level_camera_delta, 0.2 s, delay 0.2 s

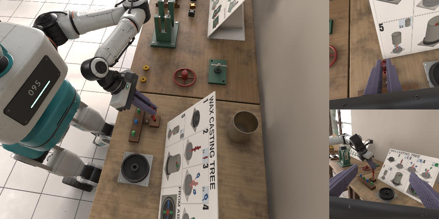R -393 499 27, 81 7 59, 58 7 -81, 128. L -71 669 352, 57 82 -9, -15 0 -99, 10. Base. Camera 794, -3 88 47, 100 4 0

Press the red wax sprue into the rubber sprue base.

R500500500 L479483441500500500490 B500500500
